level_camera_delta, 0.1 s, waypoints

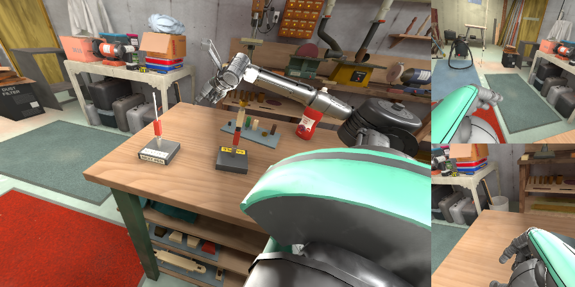R -47 207 589, -63 76 16, 25 1 97, 16, tips 15 25 125, 16 69 126, 6 44 74, -10 40 66, -22 40 58. L -344 84 111, 10 66 75, 95 15 -27, 96, tips 15 12 123, 21 -106 124, 4 -106 125, -13 -107 122, -28 -104 102. Base. Head -52 30. Camera 1319, 5 56 83, 100 -10 0

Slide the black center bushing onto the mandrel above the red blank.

R524496524500498500499t500500500i500500500m500500500r500500500l501500500 L500500500 B500500500 E500500
